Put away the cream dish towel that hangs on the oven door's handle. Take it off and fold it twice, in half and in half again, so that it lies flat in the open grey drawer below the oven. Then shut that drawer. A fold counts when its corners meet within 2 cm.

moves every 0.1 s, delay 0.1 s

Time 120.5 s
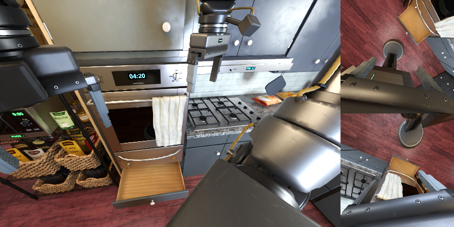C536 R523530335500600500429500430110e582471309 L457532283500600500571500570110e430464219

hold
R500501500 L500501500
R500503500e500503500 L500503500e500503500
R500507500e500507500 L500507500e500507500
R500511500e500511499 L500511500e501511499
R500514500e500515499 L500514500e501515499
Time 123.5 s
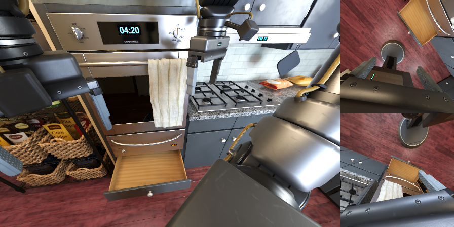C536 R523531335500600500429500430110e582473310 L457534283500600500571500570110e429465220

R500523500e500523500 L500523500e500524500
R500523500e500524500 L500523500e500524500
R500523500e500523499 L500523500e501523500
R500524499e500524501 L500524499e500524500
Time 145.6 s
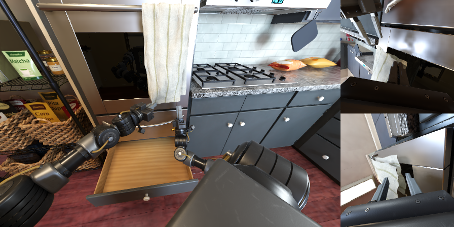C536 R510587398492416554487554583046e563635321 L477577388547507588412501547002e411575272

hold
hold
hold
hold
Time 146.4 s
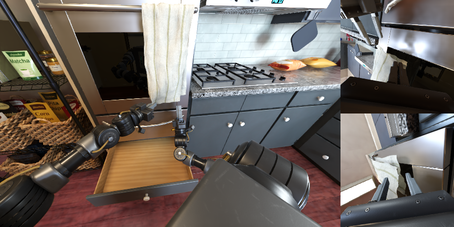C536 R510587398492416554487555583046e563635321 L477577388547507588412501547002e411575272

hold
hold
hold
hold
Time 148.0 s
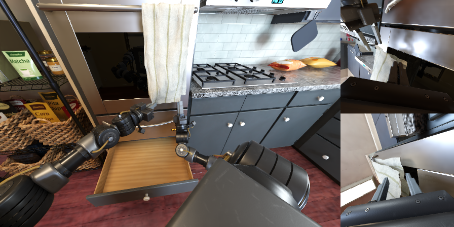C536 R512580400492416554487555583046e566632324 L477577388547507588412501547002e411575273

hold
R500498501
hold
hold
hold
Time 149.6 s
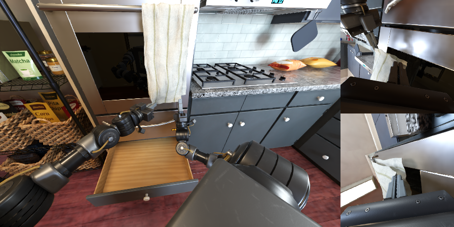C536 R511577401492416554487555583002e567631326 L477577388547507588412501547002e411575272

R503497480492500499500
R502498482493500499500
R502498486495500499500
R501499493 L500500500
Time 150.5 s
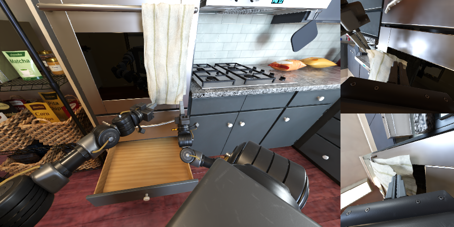C536 R513576393490423563488564576002e575631321 L477577388547507588412501547002e411575272

hold
hold
hold
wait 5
Le497489502
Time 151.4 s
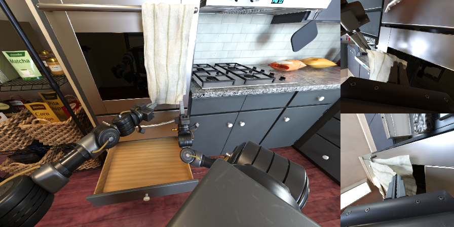C536 R513576393490423564488564576002e575631321 L477577388547507588412501547002e411575273

Le495478503
Le495468505
Le497468504
Le500468505
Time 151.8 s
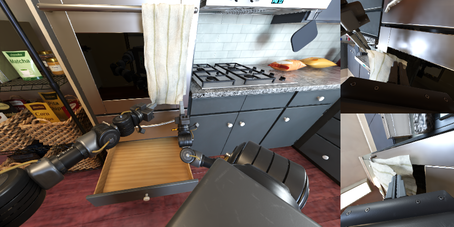C536 R513576393490423564488564576002e575631321 L477577388547507588412501547002e410569273

Le503468505
Le505468504
R500498499 L500498499e506472505
R498495498500499500500 L499496498499500498500e502481502
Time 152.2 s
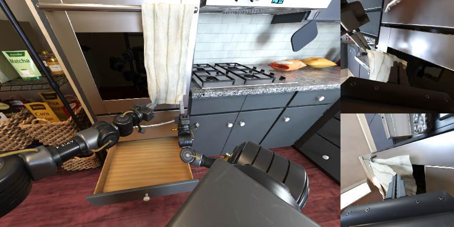C536 R513576393490424564488564576002e575631321 L476577388547507588412501547002e410556275

R496491497500498500500 L499491495498500495500e495488498
R494485495500496500500 L496484491496499491500
R492479493500495500500 L495478487495499487500
R490473492500493500500 L495472483493499484500
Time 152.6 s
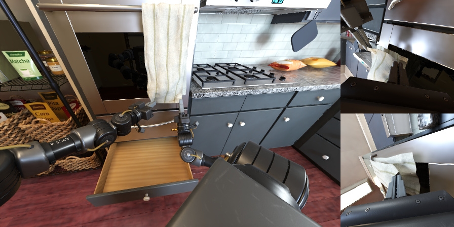C536 R512573392489423563486564575002e575630322 L476574386547506588412507547002e409551275

R489470491500492500500 L494469482493500482500
R488469491500491500500 L494466481492500481500
R488469490500491500500 L493467481492500480500
R488468490500492499500e502487518 L494466481492499480500
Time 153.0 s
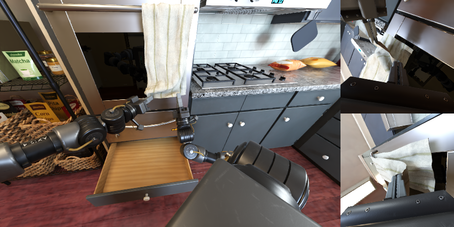C536 R507561388482424562478564573002e577627327 L474561378548503588417535544002e401547271

R488467491500492499500 L494466481492499480500
R487465492500491499500 L494464482492500480500e484488488
R487463493499491500500 L493462483492500481500
R487460494499491500500 L493459484492501481500
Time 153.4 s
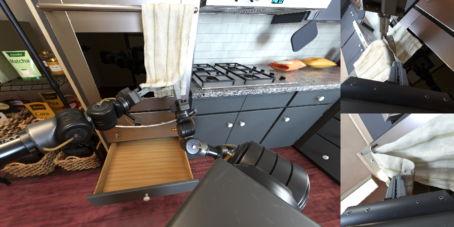C536 R502548385474424560470565570002e577622334 L471548371548500588429560538002e394544266

R487458495498491499500 L494457485491501480500
R486456496498491498500 L493456486491501480500
R486455496498491498500 L494455486492501480500
R486455497498491499500 L494456486492501481500
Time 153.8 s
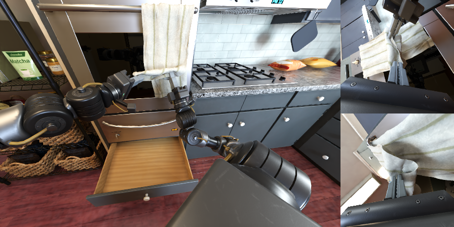C536 R497532383467426558463567565002e574616343 L469532366548497588448580531002e389539262

R486455497498491499500e491468532 L493455486492501480500e494482491
R486456497498491499500 L494455486492501481500
R486455496498491499500 L494455486492501480500
R486455496498490499500 L494454486492501480500
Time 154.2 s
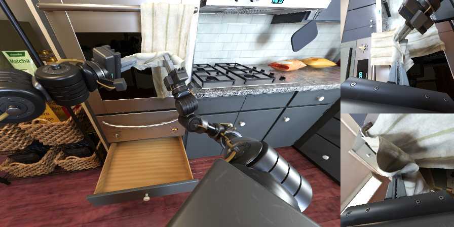C536 R492515382459427555457569558002e570604354 L466515360548494588471593522002e387533258

R487454496498491498500 L494454487492501480500
R489452494498491497500 L496452486493502480500
R492450493497492497500 L499450486494502480500
R495448491497493496500 L500448485495503480500e504480495
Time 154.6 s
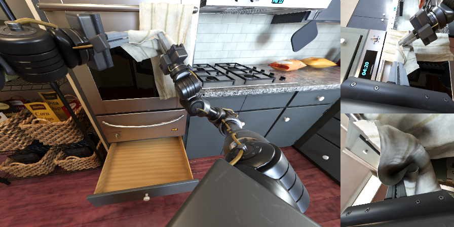C536 R487499381452430553452571552002e568588364 L465499356548491587494599514002e387527256

R497447490496494495500 L502447485495503480500
R499448489496495495500 L502447485496503481500
R500450490496496495500 L504449486496503482500
R499452491496495495500 L503450487497503482500
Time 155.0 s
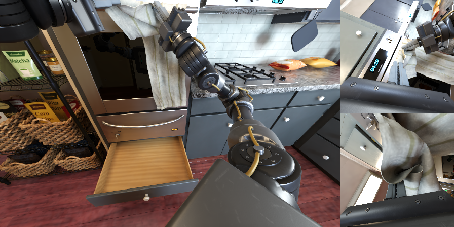C536 R486479377445434552452575545002e575561369 L465479350548484586520598507002e389519254

R499451492495495495500 L503451487497503481500
R499449492495495495500 L503448485497503480500
R499447489495495494500e480442498 L503446484496504480500
R499446488495495494500e478443495 L504445484496504480500
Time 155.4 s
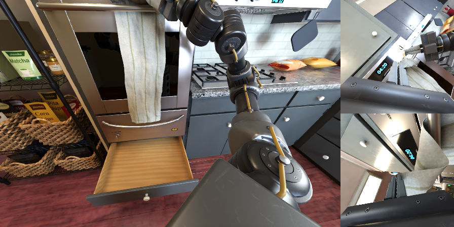C536 R486459374439440551454580539002e573540369 L466460345546476585544590502002e393513254

R500444488495496494500e476442491 L504444485496505480500
R500443487495497494500e474444488 L505444485497505480500
R501442487496498495500e475443483 L504443485497506480500
R502441486496499495500e478443478 L504443484497506481500
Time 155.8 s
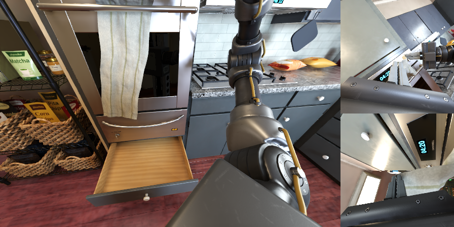C536 R486436369431448551459586531002e564519366 L468436339544468584568573493002e400504254

R503441486496499495500 L504443484497507481500
R504441485496500495500 L505444485498507481500
R505442485496500495500 L505444485498507481500
R504441486496500495500 L505444486498507481500
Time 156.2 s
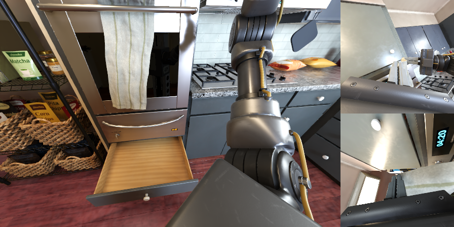C536 R488413364428456553464590526002e557497356 L470415334543460581583554483002e410494253

R504441486496500495500 L505444485497507482500
R504445487497501496500 L505448486498507483500
R504452488497501497500 L504453487498506485500
R503463492498501498500 L502464491499504488500
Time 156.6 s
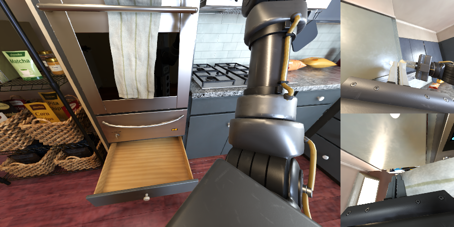C536 R489394359425463555470593522002e552477337 L472396329541454579590535474002e425482248

R502474495 L501475494499503491500
R501485499499500499500 L500487497
R500494501
L499499501500500499500
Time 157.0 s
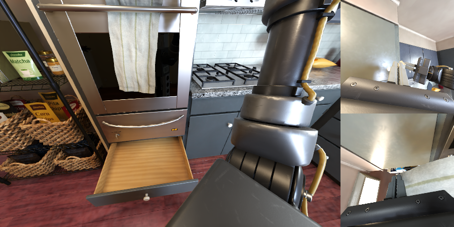C536 R490383357424466556473594520002e549467321 L472385326538450577592523469002e436475243

hold
L500500500
hold
R500498500 L500498499e501496497
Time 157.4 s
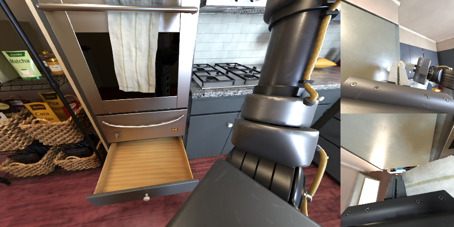C536 R490383357424466556473594520002e549466320 L472385326538450577592523469002e437475242

R500495500e500496501 L500495499e501493497
R500491499e501492502 L500491499e501490498
R500487499e501488503 L500487499e499487501
R499484500500501500500e501484501 L500483500e500483501
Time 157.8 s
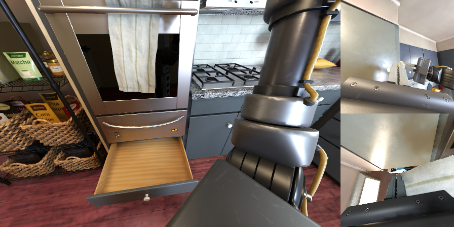C536 R490382357424466556472594520002e549467320 L472385326538450578592523469002e437475242

R499480500e501480501 L500480500e500480500
R500477499e500477498 L500477499e504476498
R501474499e498474493 L499474499e512472494
R500472499e497472488 L500471499e523468489
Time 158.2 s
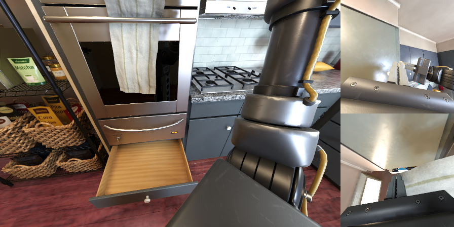C536 R490382357425466556472594520002e549467319 L472385326538450578592523469002e438475241

R500474499e499474493 L501474499e513472494
R500475499e500475497 L501475499e508474497
R500477500e501477502 L499477500e498477501
R499478501e500477501 L499478501e499477500
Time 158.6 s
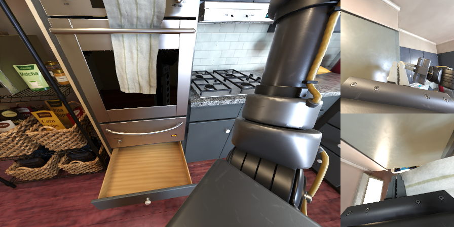C536 R490381357425466556472594520002e548466317 L472383326538450577592523469002e443473239

R500479500e500478502 L499479501e495479502
R500477499e500477500 L500477499500500500500e501477499
R500476499e500476499 L500476499e504475498
R500476500e500476500 L500476499e500476500
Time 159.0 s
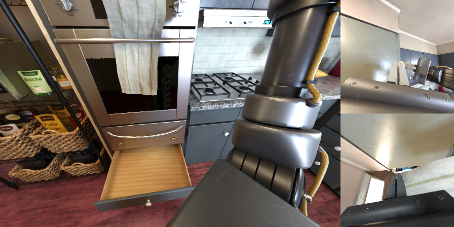C536 R490381357425466556472594520002e549466317 L472384326538450578592523469002e442473239

R501476499e500476500 L500476500e501476500
R500477500e501477502 L499477500e496478502
R499476500e500476499 L500476500e502475499
R500476500e500476500 L500476500e499476500
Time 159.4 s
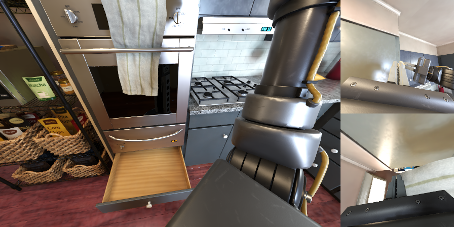C536 R490381357425466556472594520002e549465317 L472384326538450578592523469002e443472239

R500477499e500477501 L500477499e497477501
R501478499e501478502 L500477499e495479502
R500476500e500476498 L499476500e506475498
R499476501e500475498 L499476500e505475498
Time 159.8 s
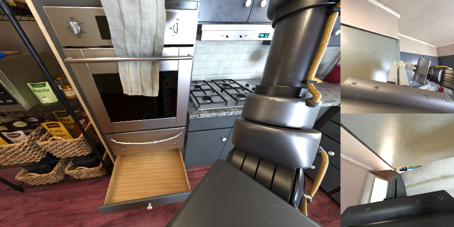C536 R490381357425466556472594520002e549466317 L472384326538450578592523469002e442473240

R500476499e499476499 L501477499e501476499
R501477498e500477501 L501477499e498478500
R499477499e500477501 L500477500e499477500
R499478500e501477502 L499477500e496478502
